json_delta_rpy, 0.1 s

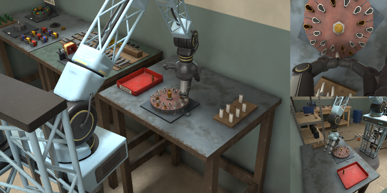R 744 3 891, 0 0 -100, 95 31 0, 0, tips 0 -11 156, 30 123 158, 0 8 158, -30 124 158. Camera -485 -715 1814, 66 52 -54, 58 -81 -7

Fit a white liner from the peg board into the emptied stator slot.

{"arm": {"position": {"x": 0.3, "y": 0.1, "z": -4.9}, "index": {"index_x": 0.0, "index_y": -1.7, "index_z": 1.2}, "ring": {"ring_x": 0.0, "ring_y": -1.6, "ring_z": 1.5}}}
